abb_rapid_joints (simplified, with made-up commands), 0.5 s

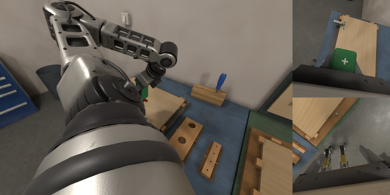R joints 100 47 -85 118 -78 98 -108, 370 -161 1049, 0 0 -100, 0 -100 0, 110. L joints 47 115 -56 135 79 -103 147, 176 505 1008, -30 48 -82, 85 53 0, 42. Torso joints 421. Base. Head 72 39. Camera 66 82 1305, 24 74 -63, 95 -31 0
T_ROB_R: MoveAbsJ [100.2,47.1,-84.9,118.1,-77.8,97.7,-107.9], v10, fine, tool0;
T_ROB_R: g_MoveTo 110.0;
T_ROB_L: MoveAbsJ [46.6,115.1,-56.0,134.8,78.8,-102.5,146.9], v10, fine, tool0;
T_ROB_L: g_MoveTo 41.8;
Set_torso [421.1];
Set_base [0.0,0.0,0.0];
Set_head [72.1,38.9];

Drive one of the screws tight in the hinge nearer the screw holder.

T_ROB_L: MoveAbsJ [45.9,114.6,-57.3,134.9,77.6,-101.2,147.8], v20, fine, tool0;
T_ROB_L: g_MoveTo 31.9;
Set_head [72.0,38.9];
